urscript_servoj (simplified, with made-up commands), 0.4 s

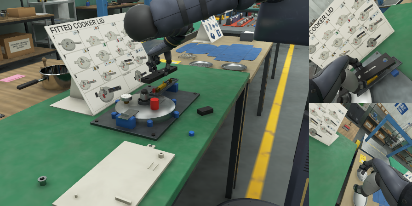R joints 86 102 -79 124 -101 62 -154, 419 -436 312, 0 0 -100, 100 0 0, 40, tips 15 19 124, 24 75 125, 6 74 125, -10 40 66, -21 39 60. L joints 67 37 -94 119 28 -83 91, 479 95 122, 0 0 -100, -100 -4 0, 34, tips 15 -22 124, 24 -70 125, 6 -70 125, -10 -42 56, -22 -42 51. Torso joints 816. Camera -139 1005 457, 53 -75 -39, -82 -58 -1
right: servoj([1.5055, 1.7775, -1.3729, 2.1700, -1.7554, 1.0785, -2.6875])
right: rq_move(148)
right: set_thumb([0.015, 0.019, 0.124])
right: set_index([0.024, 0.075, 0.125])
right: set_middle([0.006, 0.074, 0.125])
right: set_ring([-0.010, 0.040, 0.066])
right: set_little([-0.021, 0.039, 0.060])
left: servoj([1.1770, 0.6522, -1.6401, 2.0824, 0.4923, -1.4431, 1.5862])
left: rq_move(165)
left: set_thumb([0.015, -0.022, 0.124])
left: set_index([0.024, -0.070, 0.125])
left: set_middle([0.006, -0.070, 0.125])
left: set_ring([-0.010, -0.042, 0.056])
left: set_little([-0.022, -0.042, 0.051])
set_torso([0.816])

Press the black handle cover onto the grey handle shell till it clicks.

right: servoj([1.5053, 1.7776, -1.3733, 2.1697, -1.7544, 1.0776, -2.6880])
right: rq_move(147)
right: set_ring([-0.010, 0.040, 0.065])
left: servoj([1.1187, 0.5317, -1.6400, 2.0039, 0.4440, -1.5414, 1.6951])
left: rq_move(204)
left: set_thumb([0.018, -0.056, 0.112])
left: set_index([0.021, -0.051, 0.120])
left: set_middle([0.005, -0.053, 0.118])
left: set_little([-0.021, -0.041, 0.051])
